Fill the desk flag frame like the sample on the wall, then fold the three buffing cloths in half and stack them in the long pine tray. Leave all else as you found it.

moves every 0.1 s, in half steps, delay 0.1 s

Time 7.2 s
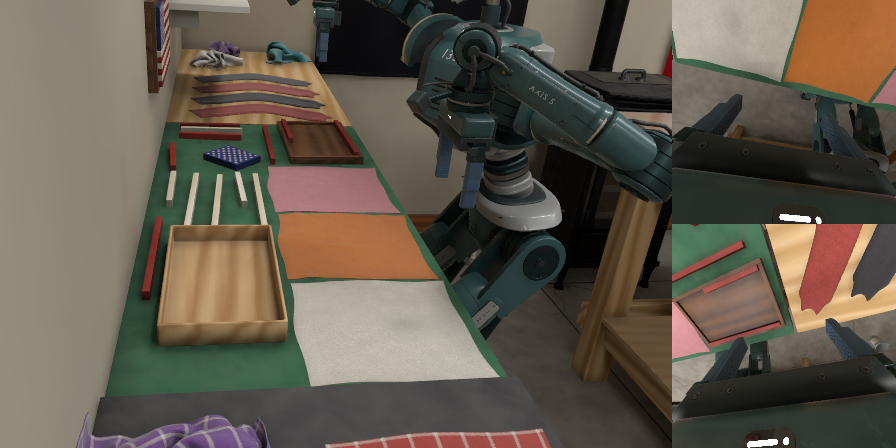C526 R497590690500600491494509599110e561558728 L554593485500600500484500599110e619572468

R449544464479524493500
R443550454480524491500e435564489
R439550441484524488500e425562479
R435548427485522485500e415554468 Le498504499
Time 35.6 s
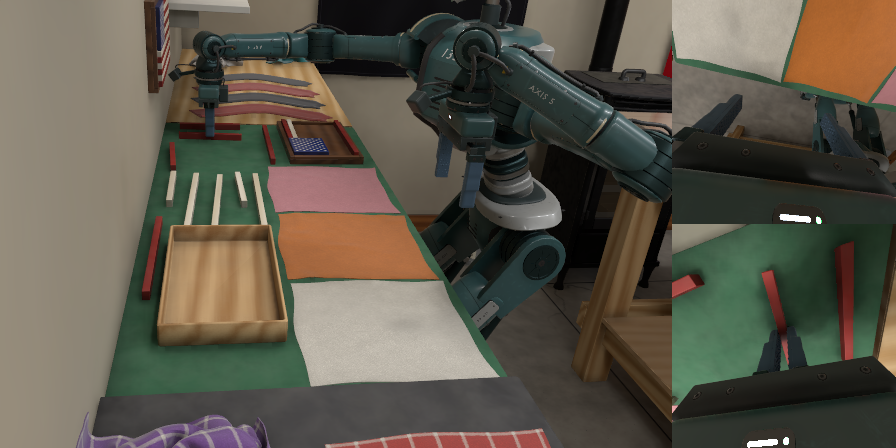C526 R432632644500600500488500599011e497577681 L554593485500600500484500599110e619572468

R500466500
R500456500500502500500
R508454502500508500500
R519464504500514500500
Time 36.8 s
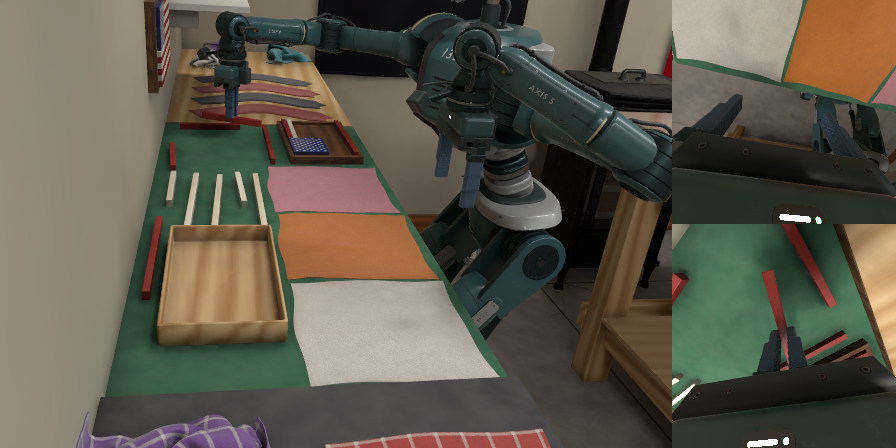C526 R446620647499600500526500596011e504573695 L554593485500600500484500599110e619572468

R540498511500532500500
R540500511500532500500
R538500510500530500500
R538500510501530498500
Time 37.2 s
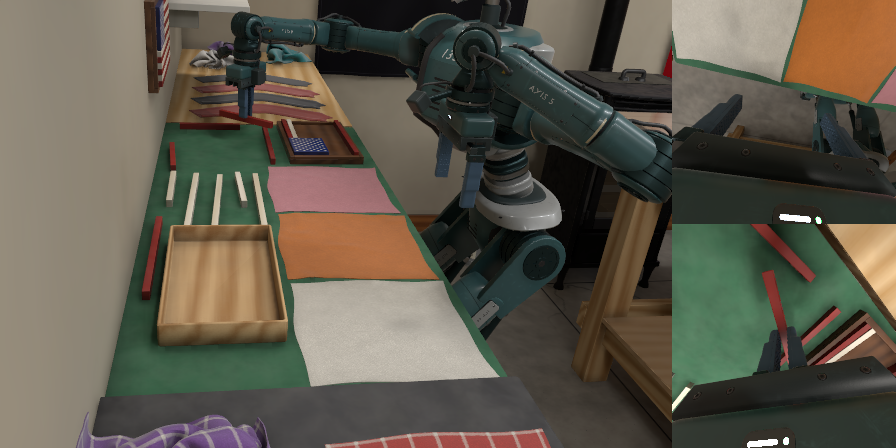C526 R455620649499600500548500588011e509573701 L554593485500600500484500599110e619572468

R538498510500532500500
R538498510500532500500
R540500511498530499500
R540500511498530499500
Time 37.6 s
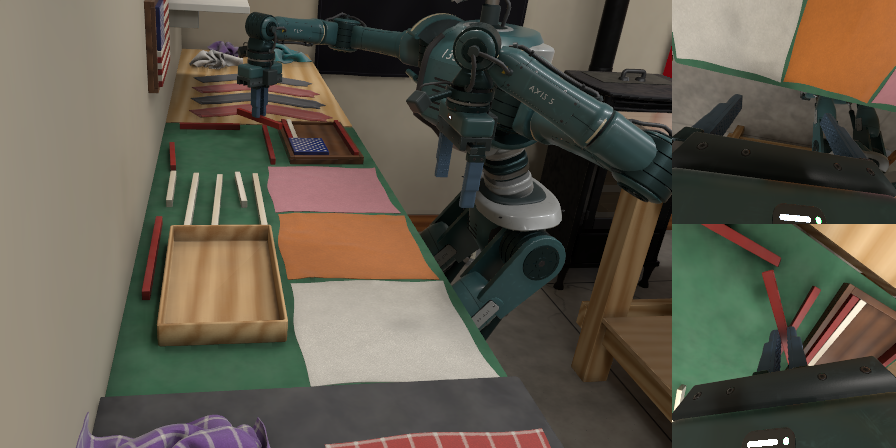C526 R463620652499600500567500575011e514573706 L554593485500600500484500599110e619572468

R538500510500532500500
R538498510501532498500
R538500510501530498500
R540500511500530500500
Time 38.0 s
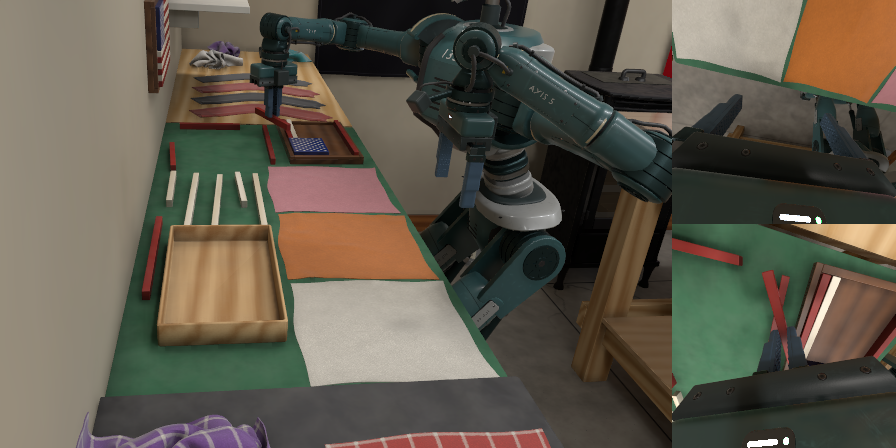C526 R471620654500600500582500557011e519573711 L554593485500600500484500599110e619572468

R541500509500532500500
R539498508500532500500
R538498510500530500500
R537502512500530500500
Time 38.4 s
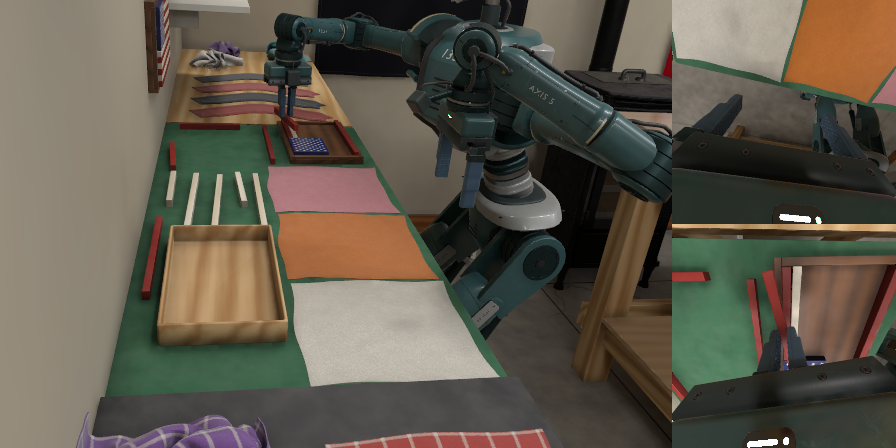C526 R480619656499600500593501537011e524573716 L554593485500600500484500599110e619572468

R530510508500524500500
R520518505501516498500
R510522503
R502518501
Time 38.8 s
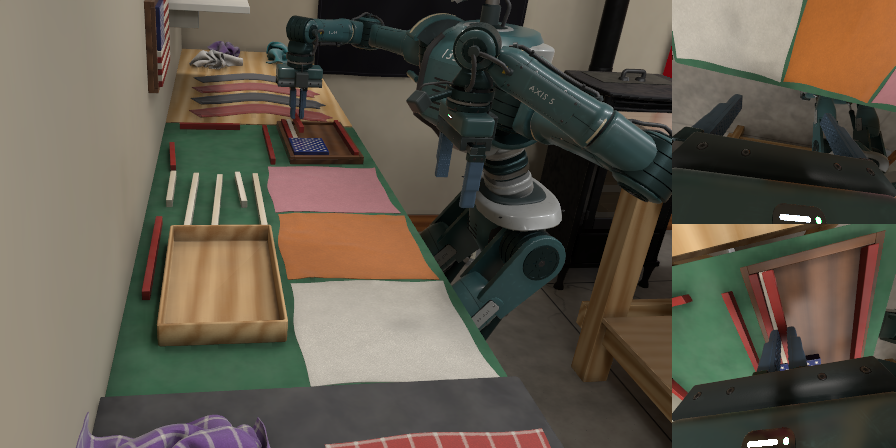C526 R486621657500600500598500520011e529573719 L554593485500600500484500599110e619572468

R500510500
R500504500
hold
hold
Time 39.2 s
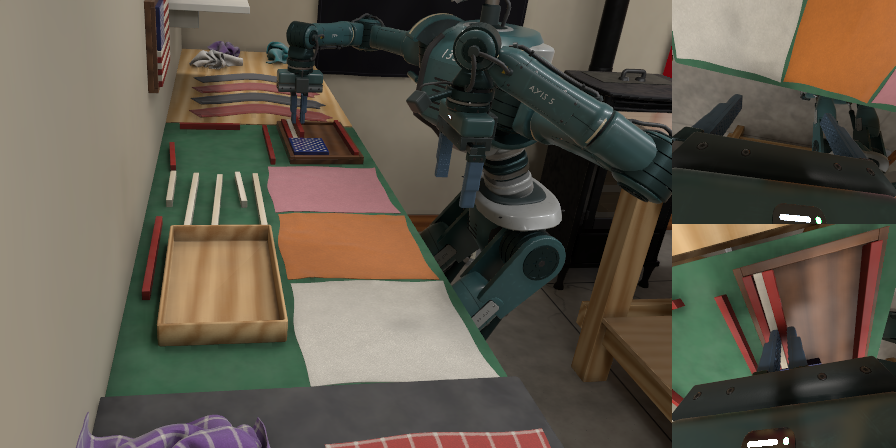C526 R487624657500600500598500520011e529574719 L554593485500600500484500599110e619572468

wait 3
R499502502
R497504501
R497508501
R498510499
R498510499
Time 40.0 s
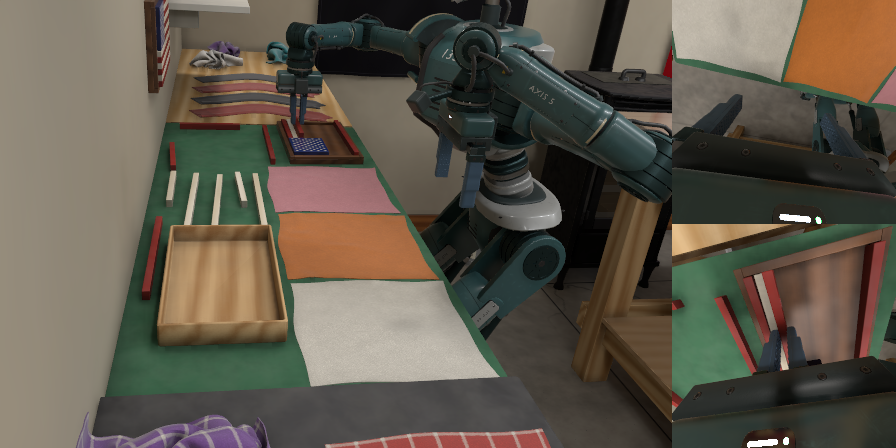C526 R486625658500600500598500520011e529574719 L554593485500600500484500599110e619572468

R498508499
R498508499
R498506499
R498504499
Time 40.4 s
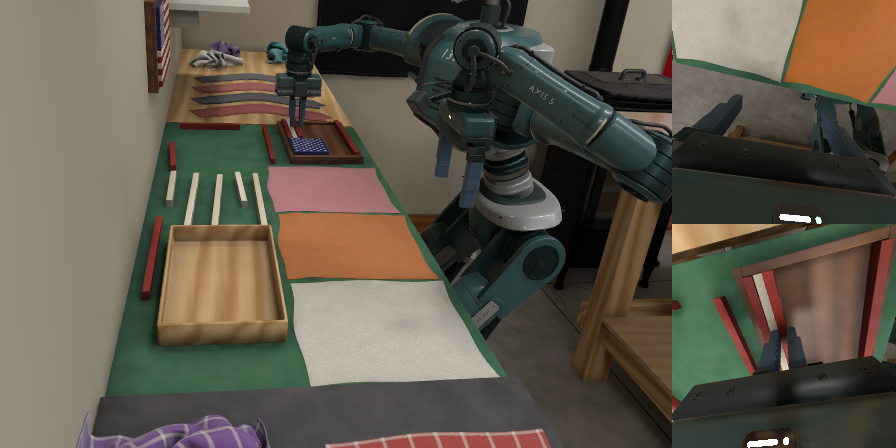C526 R486627658500600500598500520011e529575719 L554593485500600500484500599110e619572468

R498502499
hold
hold
R500500500499500502510
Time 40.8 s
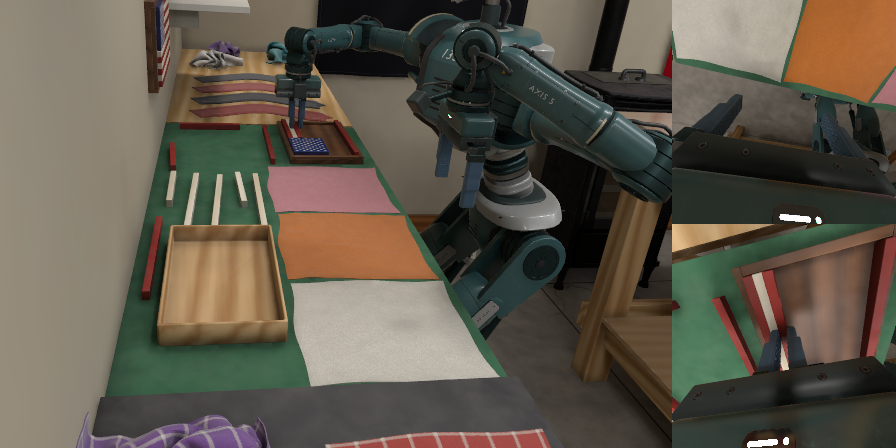C526 R486627657500600500598500520011e529575718 L554593485500600500484500599110e619572468

hold
R500500500500500500500
hold
hold
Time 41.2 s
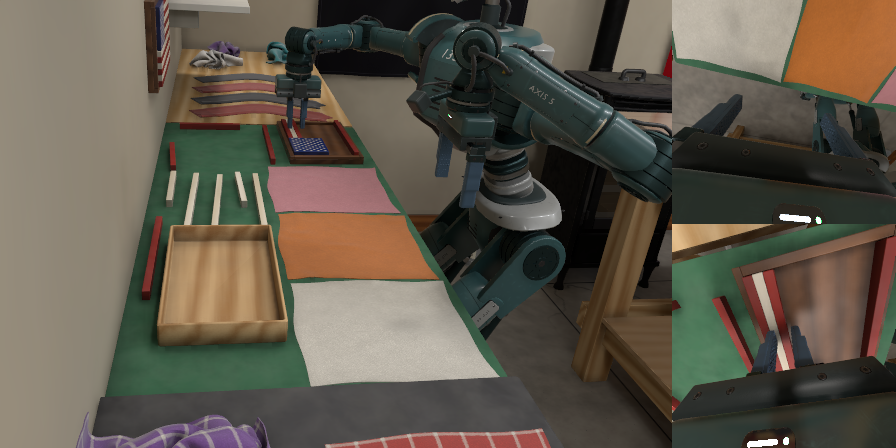C526 R486627657500600500598500519021e529575719 L554593485500600500484500599110e619572468

hold
R500490500
R500480500
R498466495
R497458485
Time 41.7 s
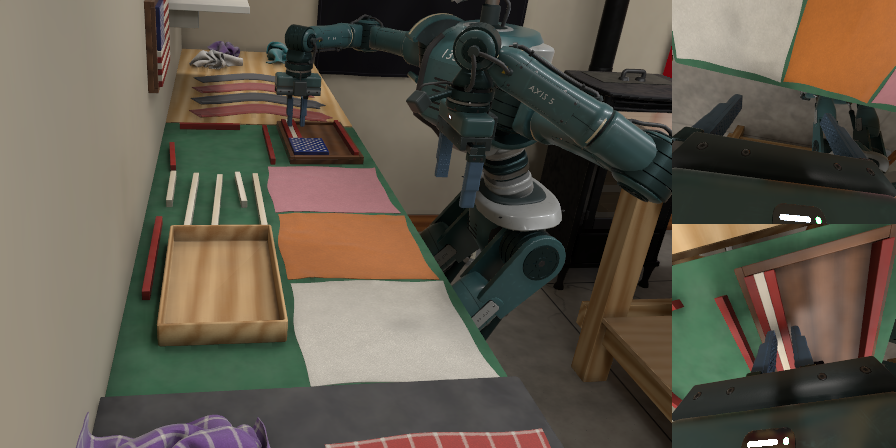C526 R486625657500600500598500519021e529574719 L554593485500600500484500599110e619572468

R489466462e464490478
R484482438e445492463
R479494422
R481500416
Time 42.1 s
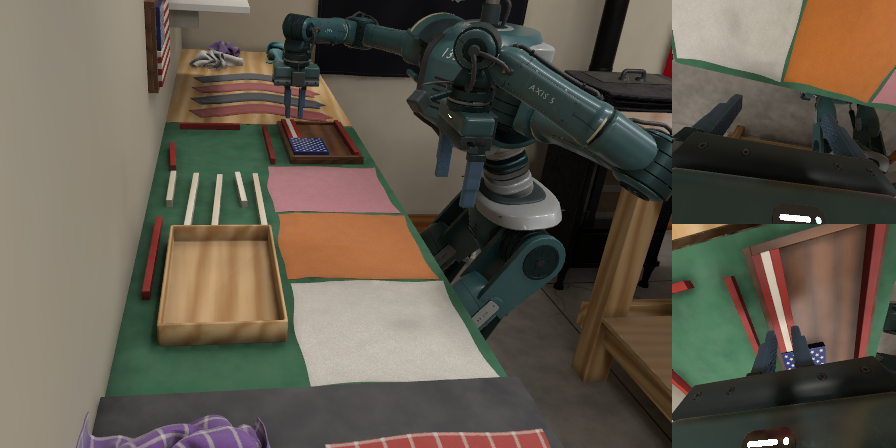C526 R484619650500600500598500519021e522573714 L554593485500600500484500599110e619572468

R481500416500498500500
R480500418
R478500417
R479502415
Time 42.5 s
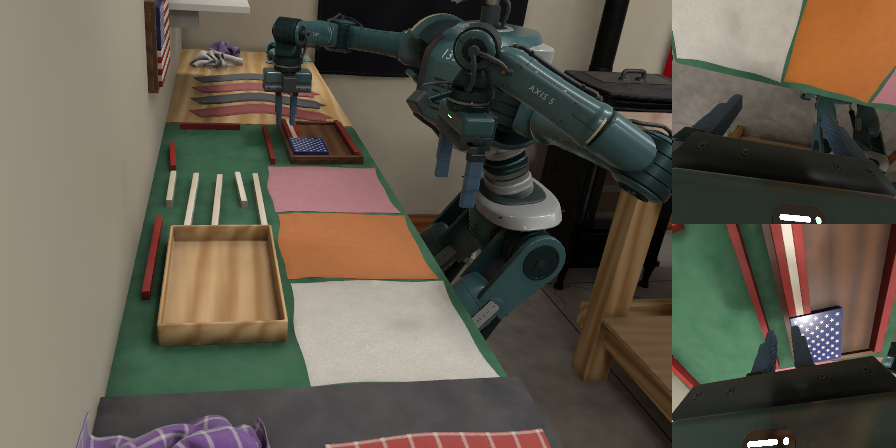C526 R479619632500600500598500520021e508573700 L554593485500600500484500599110e619572468

R479500415
R481500416499500502503
R481500416
R481500416
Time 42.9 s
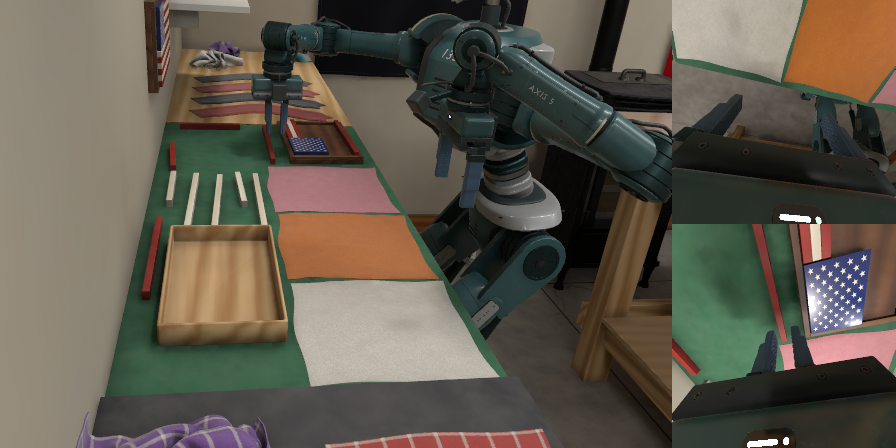C526 R475619614500600501598500520021e498574684 L554593485500600500484500599110e619572468

R478500417498498499500
R480502418
R481502416
R481500416
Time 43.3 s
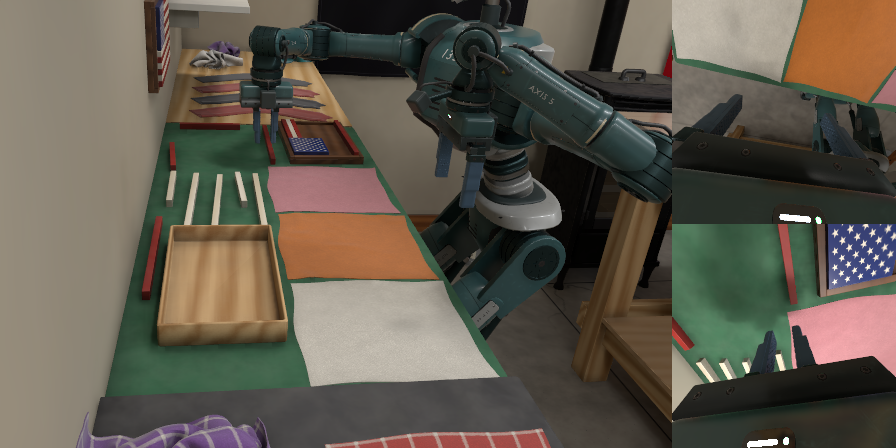C526 R471619597500600500598500521024e493573667 L554593485500600500484500599110e619572468

R481500416
R480500418
R480500418
R481504419500498500500
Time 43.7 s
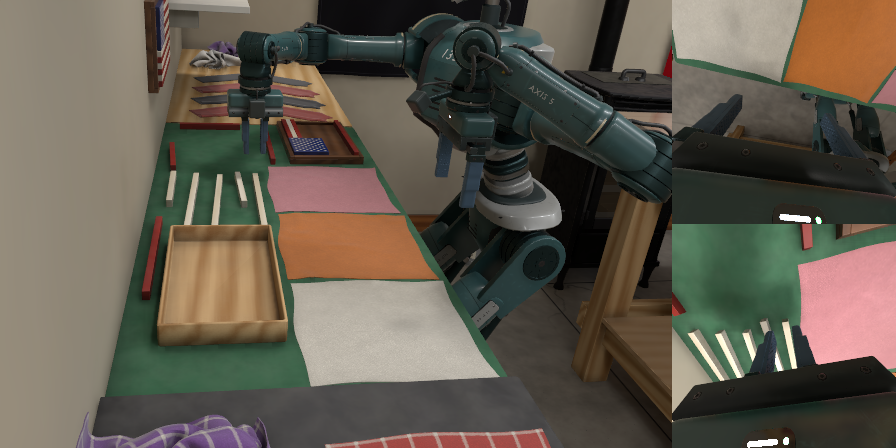C526 R466619579500600500598500521024e491572649 L554593485500600500484500599110e619572468

R485516429
R487530445
R490546469
R495554488
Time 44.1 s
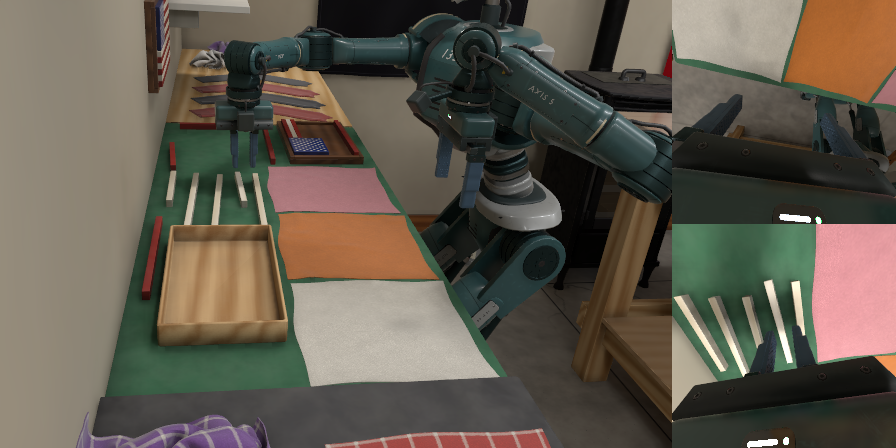C526 R463622564500600501598500522024e494572631 L554593485500600500484500599110e619572468

R498546499
R500530500
hold
R500504500
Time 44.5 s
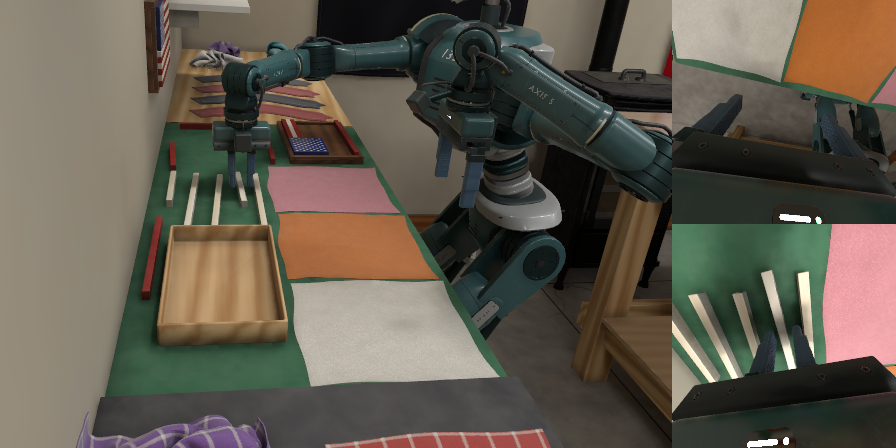C526 R462631562500600500598500522024e495577630 L554593485500600500484500599110e619572468

hold
hold
R498500499
R498500499500500500496
R498500499
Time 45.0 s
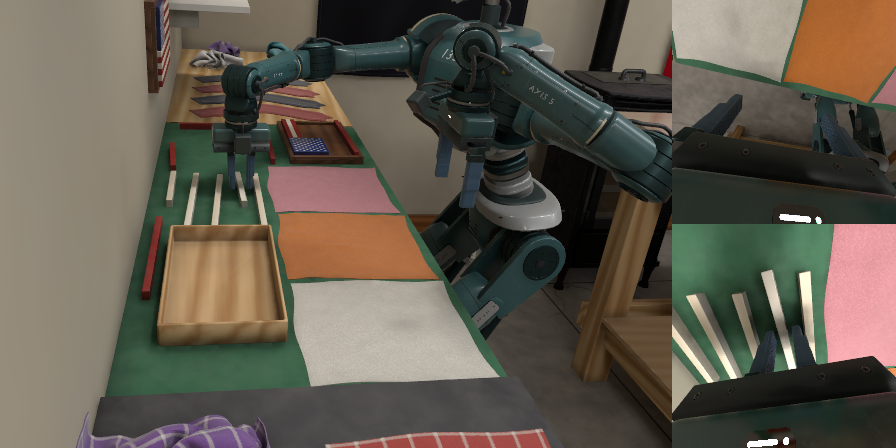C526 R462632562500600500598500522023e495577630 L554593485500600500484500599110e619572468

R500500500500500500496
R500500500
R500500500500500500496
hold
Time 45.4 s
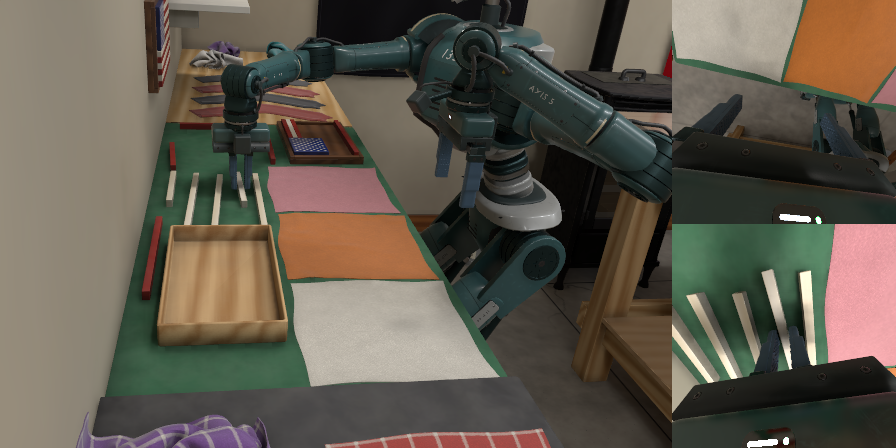C526 R462632562500600500598500522012e495577629 L554593485500600500484500599110e619572468

R500500500500500500497
hold
R500500500500500500497
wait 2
R500492500
R500482500
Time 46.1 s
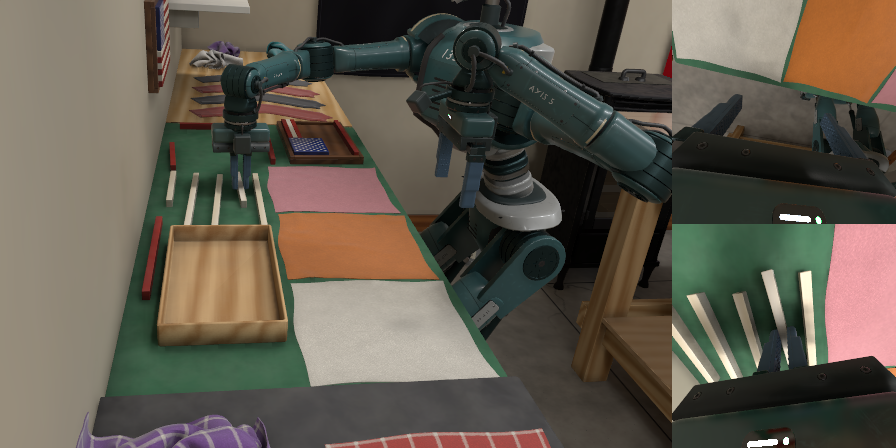C526 R462632562500600500598500522011e495577629 L554593485500600500484500599110e619572468

R500466500
R501456503
R505454516
R509464533
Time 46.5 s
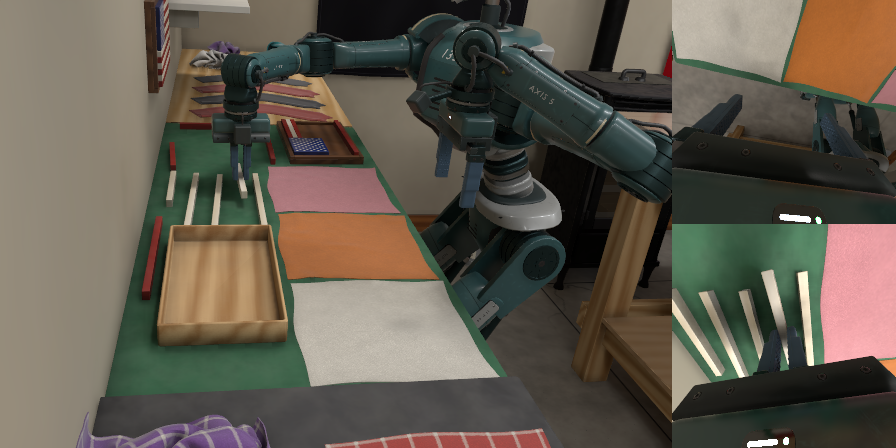C526 R462625562500600500598500522011e495574630 L554593485500600500484500599110e619572468

R513478551
R518492563
R519498568
R520500571500502500500
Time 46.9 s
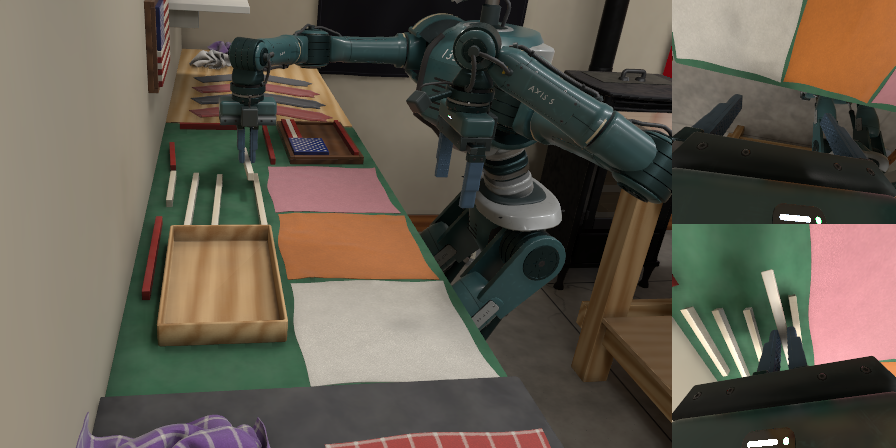C526 R465620572500600500598500522011e492572642 L554593485500600500484500599110e619572468

R520498571
R520498571
R518498570
R518500570
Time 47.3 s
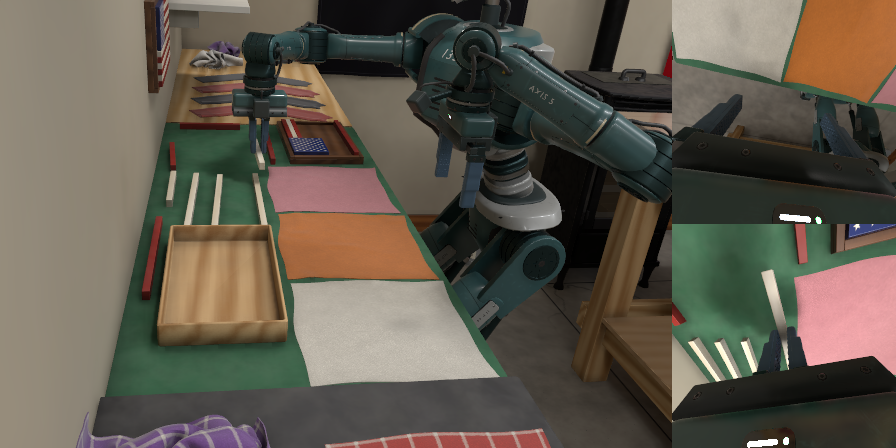C526 R469620587499600500598501521011e492573658 L554593485500600500484500599110e619572468

R518500570
R521500569
R521500569
R520500571
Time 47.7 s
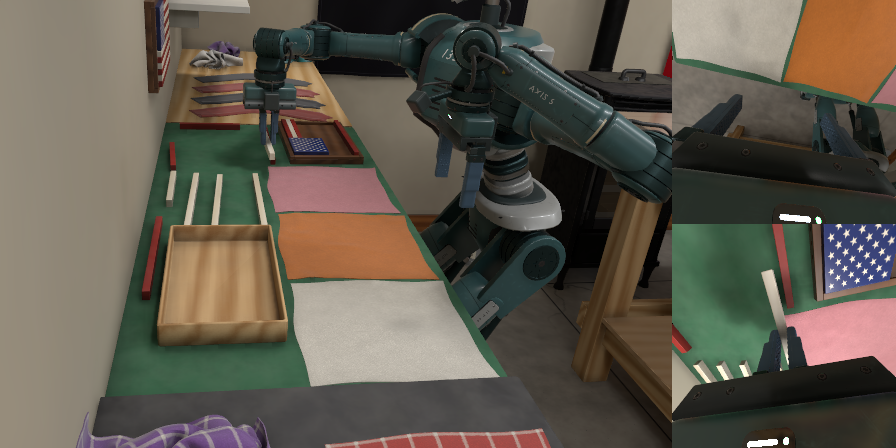C526 R473620602500600500598500521011e494574673 L554593485500600500484500599110e619572468

R518498570500502500500
R519498568
R521498569
R520500571
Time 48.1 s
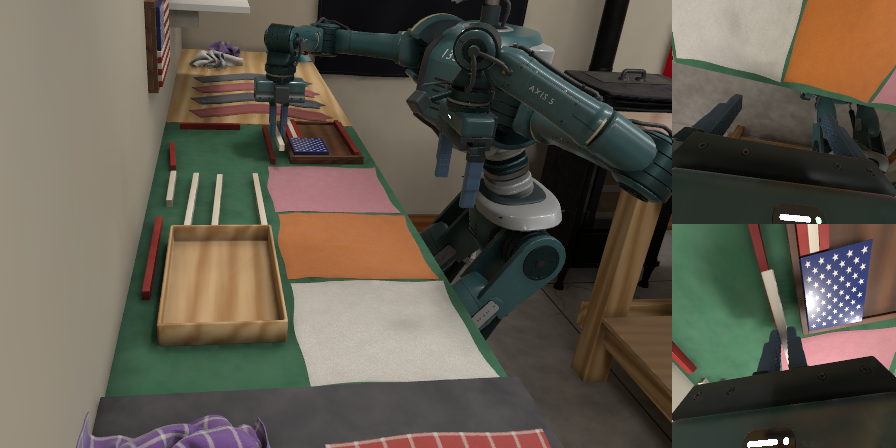C526 R477620617499600499598501520011e500574688 L554593485500600500484500599110e619572468

R520500571
R520500571
R520500571
R520500571
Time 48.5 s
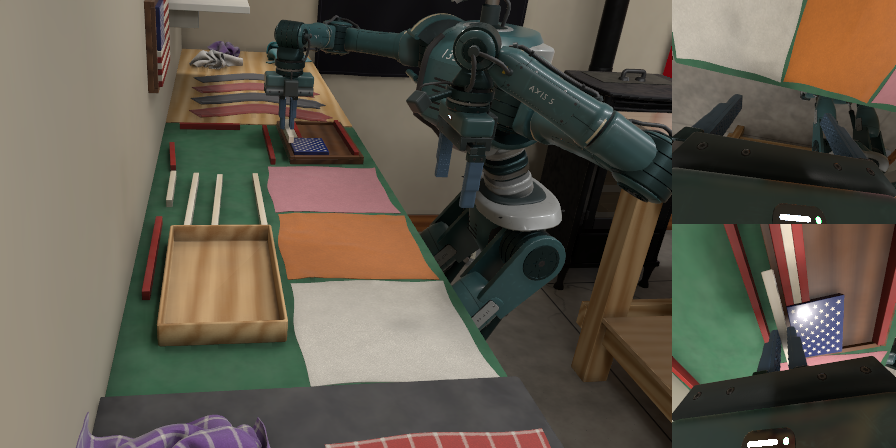C526 R482619631499600499598501520011e509574701 L554593485500600500484500599110e619572468

R521498569
R519498568
R518498570500502500500
R519502568
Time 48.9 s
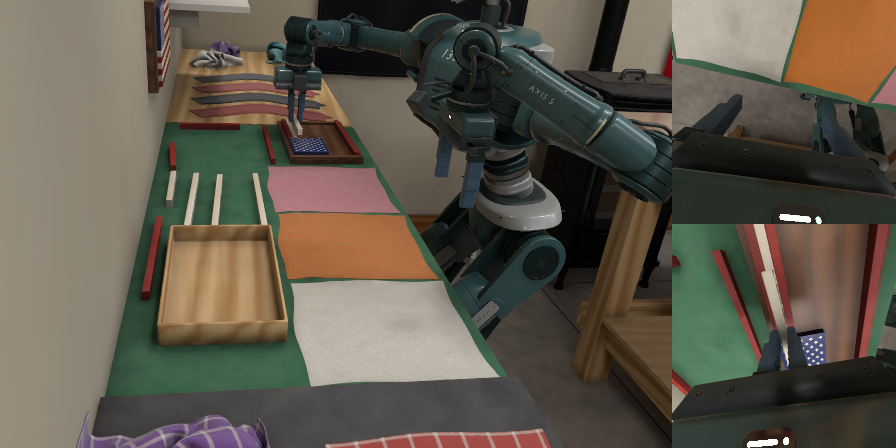C526 R486619646500600499598501520011e520574713 L554593485500600500484500599110e619572468

R516510553
R510518535
R504522518
R502518505
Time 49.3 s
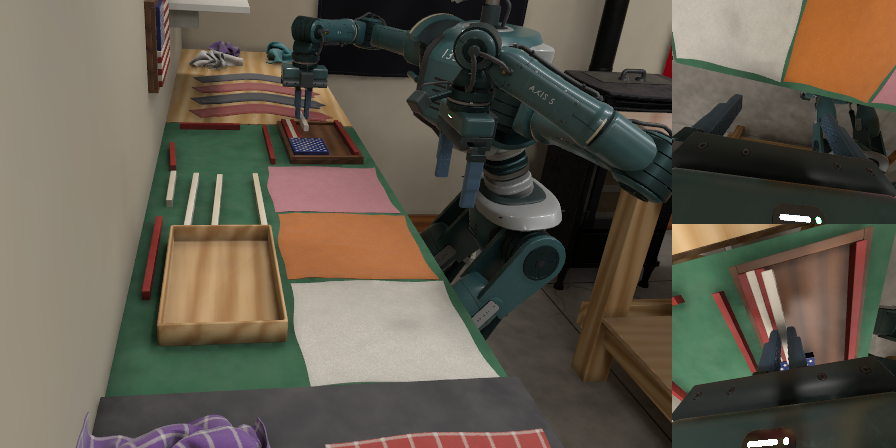C526 R489621658499600499598501519011e531573720 L554593485500600500484500599110e619572468

R502510501
hold
hold
hold
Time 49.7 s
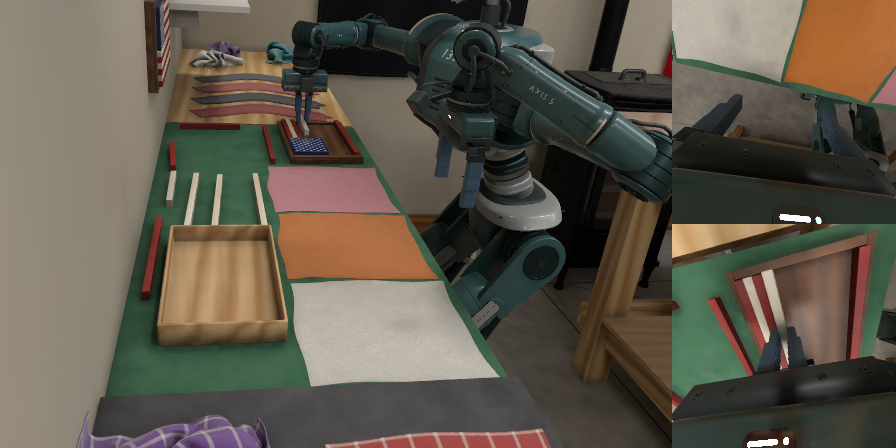C526 R490624658500600499598501519011e532574720 L554593485500600500484500599110e619572468

R498502499
R498504499
R498506499
R497506498
R497508498
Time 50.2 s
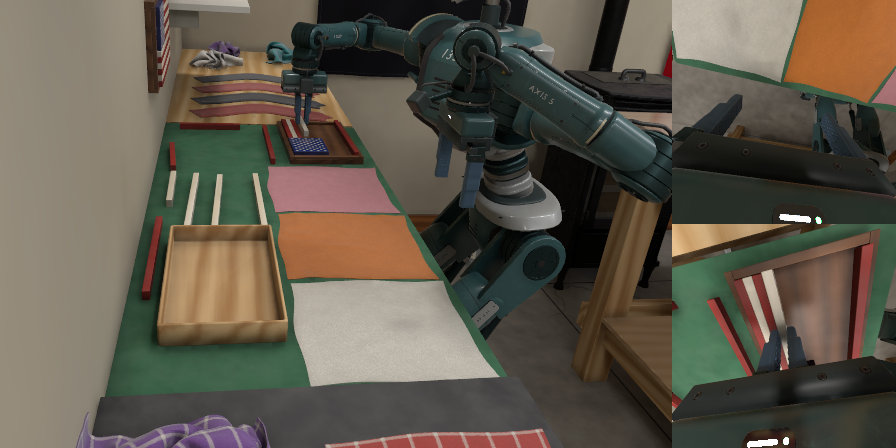C526 R489624658500600499598500519011e532574720 L554593485500600500484500599110e619572468

R498508499
R500508500
R500508500
R500508500
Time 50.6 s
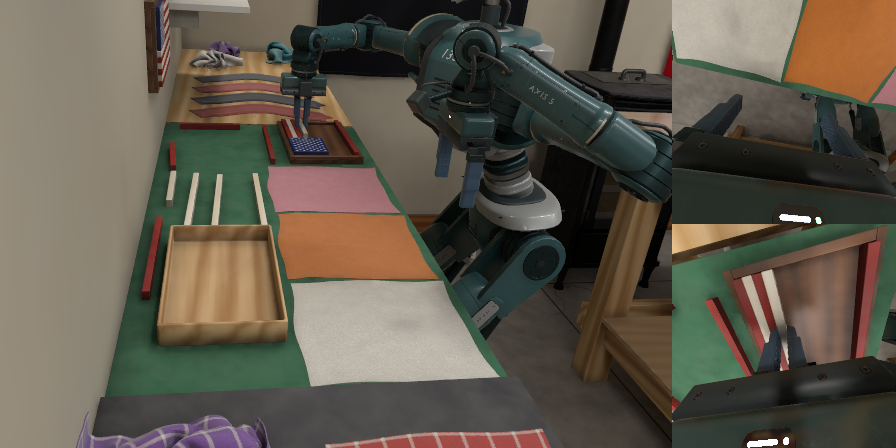C526 R489626658500600499598501519011e532574720 L554593485500600500484500599110e619572468

R498506499
hold
R498502499
hold
hold
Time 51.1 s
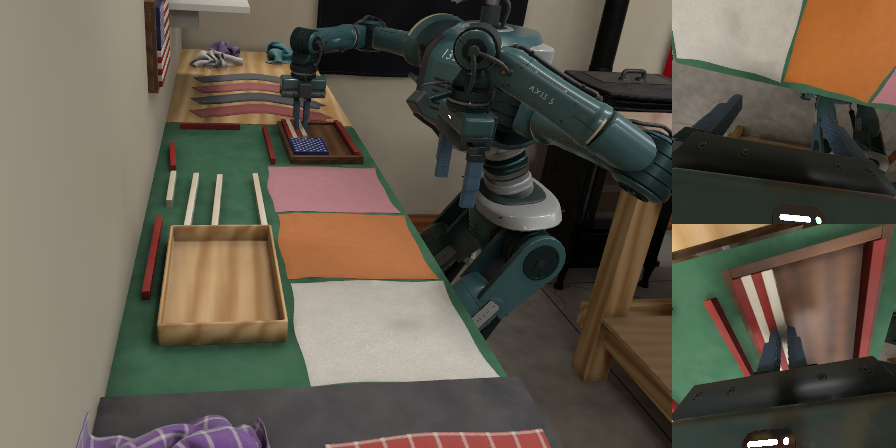C526 R489627658500600499598501519011e531575720 L554593485500600500484500599110e619572468

hold
R500500500500500500510
hold
hold
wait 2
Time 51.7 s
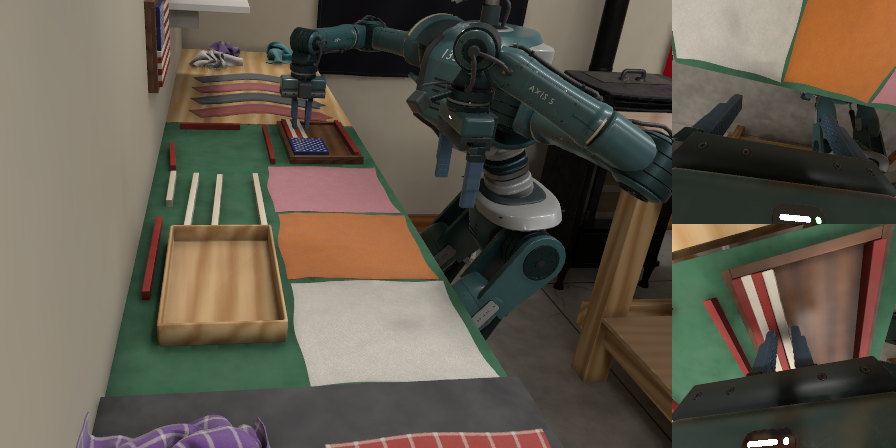C526 R489627658500600499598501519021e531575720 L554593485500600500484500599110e619572468

hold
R500492500
R500480500e497486498
R497466501e497484498
R493458501500496500500
R481466501500484500500
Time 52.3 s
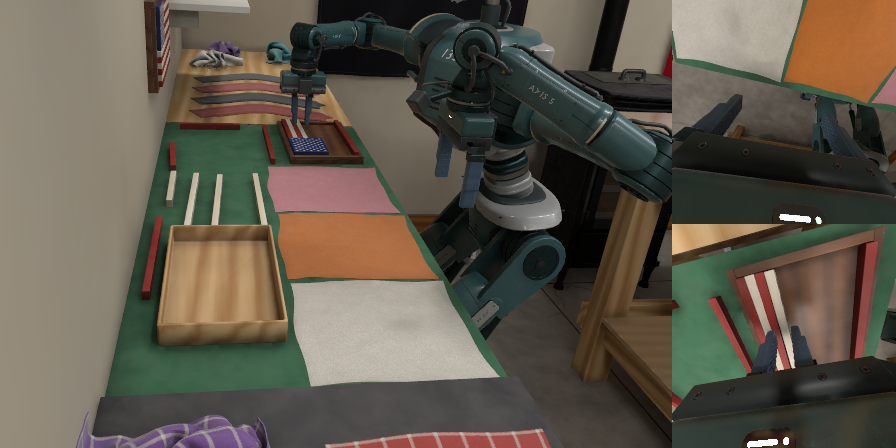C526 R488623658499600499598501519021e531573720 L554593485500600500484500599110e619572468

R469482503501474498500
R459494504501468498500
R456498505500466500500
R456500505500466500500
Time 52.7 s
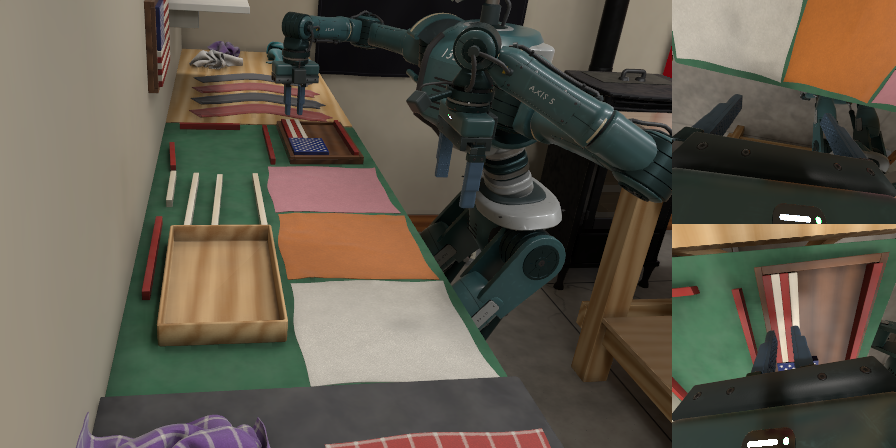C526 R482619658500600500594500535021e527572718 L554593485500600500484500599110e619572468

R457502503500466500503
R457502503500466500500
R457500503499468502500
R456500505499468502500
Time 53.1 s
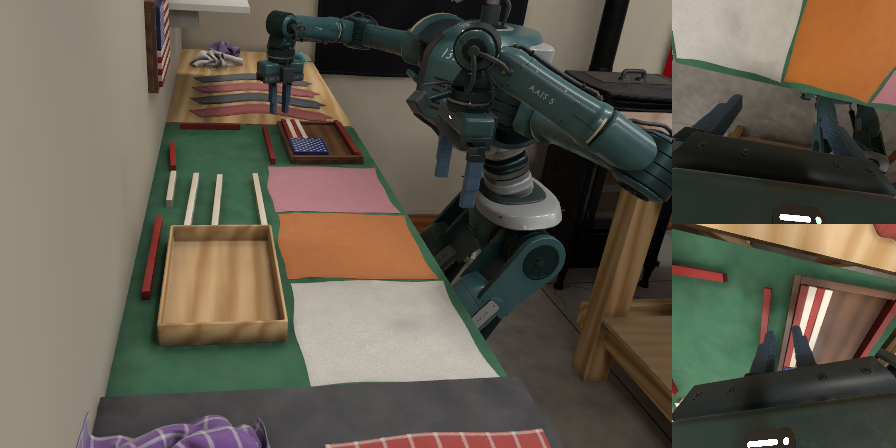C526 R473619659500600500582500557024e523573714 L554593485500600500484500599110e619572468

R454500504500466500500
R455500502500466500500
R457500503500466500500
R456500505500468500500
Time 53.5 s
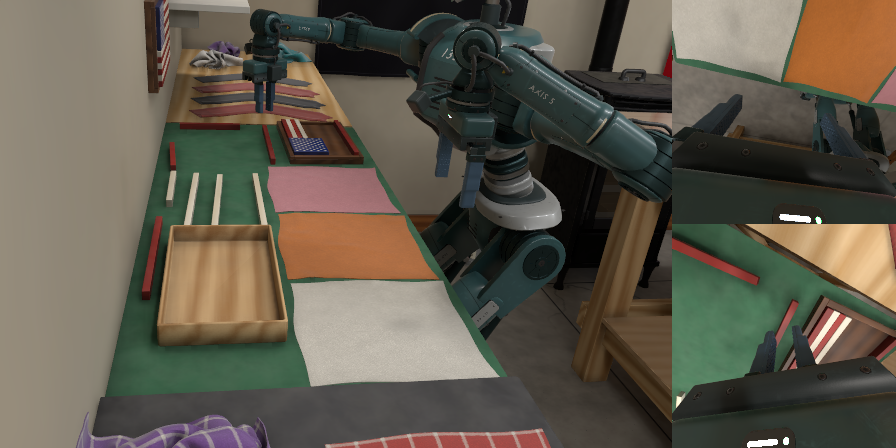C526 R463619660500600500566500576024e518573711 L554593485500600500484500599110e619572468

R456500505500468500500
R457500503499466502500
R457500503499466502500
R456500505500466500500
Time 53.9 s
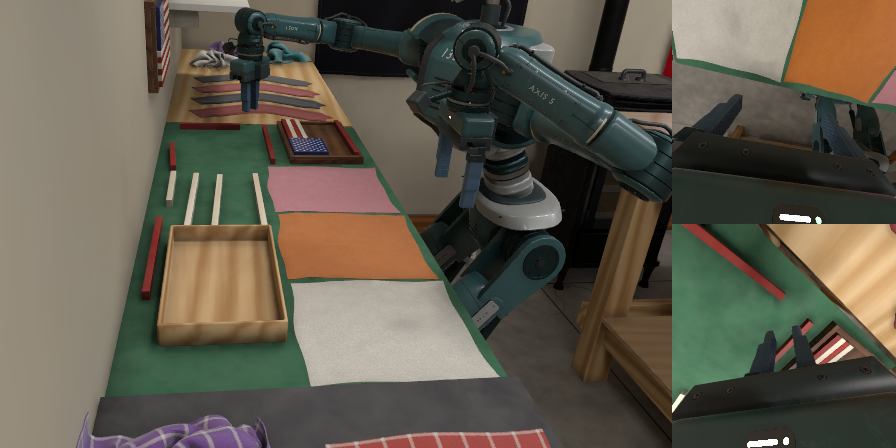C526 R454619661501600500545500589024e513573706 L554593485500600500484500599110e619572468

R456502505500466500503
R457502503500466500500
R457500503501468503500
R457500503501468503500
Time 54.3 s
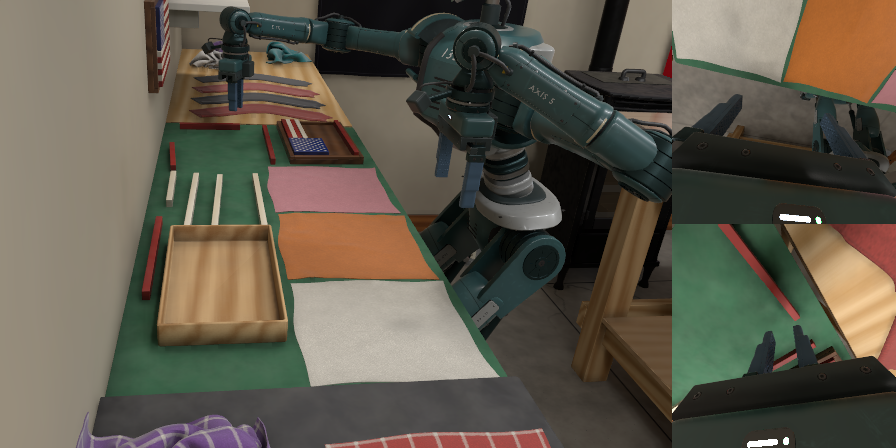C526 R444619662501600500522500598027e508573700 L554593485500600500484500599110e619572468

R457500503500466500500
R455502502500466500500
R457504503499468502500
R463516505499472502500
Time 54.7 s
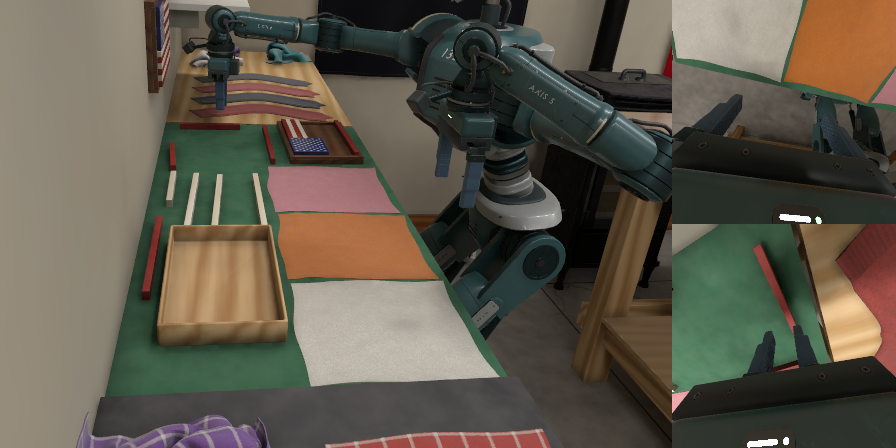C526 R435619663501600500497500600027e503572693 L554593485500600500484500599110e619572468

R470530504500478500500
R483546502500488500500
R494554499
R500544500
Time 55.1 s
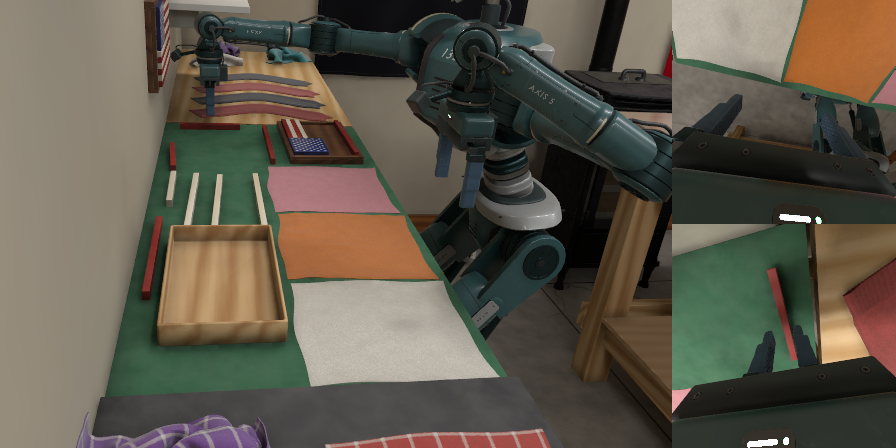C526 R429625664501600500481500598027e500574687 L554593485500600500484500599110e619572468

R500528500502500501500
R500512500
hold
hold
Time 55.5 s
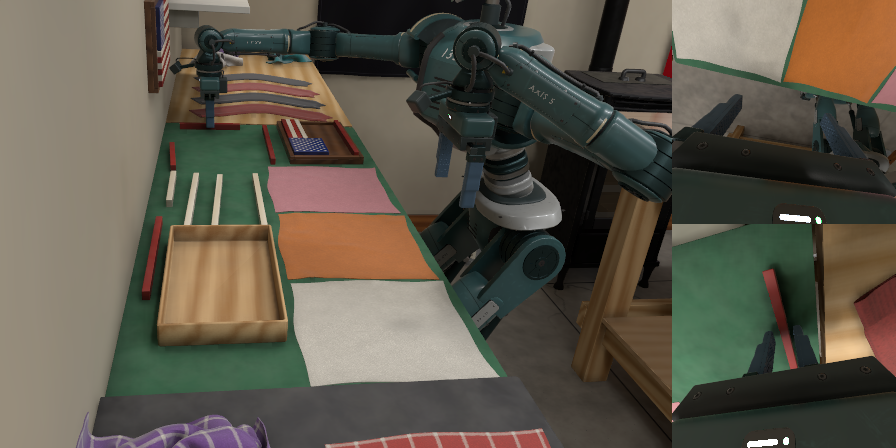C526 R429632664500600501481499598027e500577687 L554593485500600500484500599110e619572468

hold
R499500502500500500497
R499500502500500500496
R500500500500500500496
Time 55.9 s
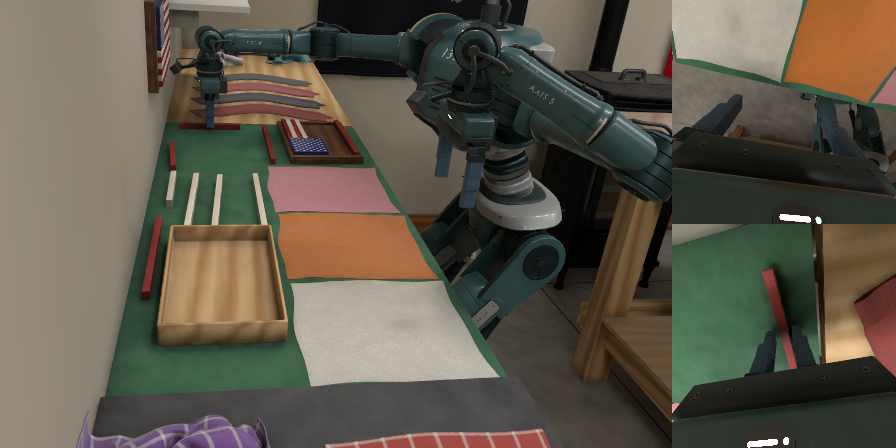C526 R429632664500600501481499598023e500577687 L554593485500600500484500599110e619572468

R500500500
R500500500500500500496
hold
R500500500500500500496
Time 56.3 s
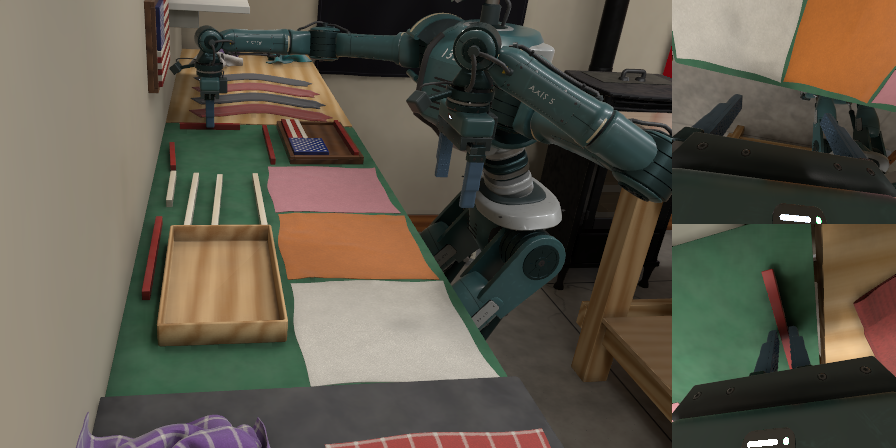C526 R429632664500600501481499598016e500577687 L554593485500600500484500599110e619572468

hold
R500500500500500500497
hold
R500500500500500500497
